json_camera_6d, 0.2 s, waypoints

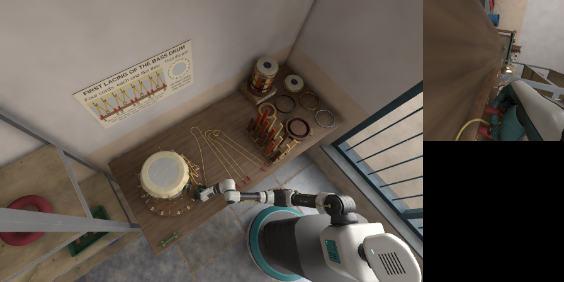R -96 307 1352, -75 -22 62, -53 76 -37, 1, tips 14 35 106, 18 57 109, 6 45 63, -10 43 56, -22 42 51. Base. Camera 1405, 3 -38 -92
{"arm": {"position": [-0.096, 0.307, 1.352], "rotation": [0.395, 0.609, 0.688, -0.528, 0.763, -0.372], "gripper": 0.001, "thumb": [0.014, 0.035, 0.106], "index": [0.018, 0.057, 0.109], "middle": [0.006, 0.045, 0.063], "ring": [-0.010, 0.043, 0.056], "little": [-0.022, 0.042, 0.051]}, "base": [0.000, 0.000, 0.000]}

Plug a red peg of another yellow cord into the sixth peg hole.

{"arm": {"position": [-0.097, 0.309, 1.356], "rotation": [0.412, 0.605, 0.681, -0.528, 0.768, -0.363], "gripper": 0.008, "thumb": [0.014, 0.029, 0.107], "index": [0.018, 0.062, 0.109], "middle": [0.006, 0.045, 0.063], "ring": [-0.010, 0.042, 0.057], "little": [-0.022, 0.041, 0.052]}, "base": [-0.001, 0.000, 0.001]}
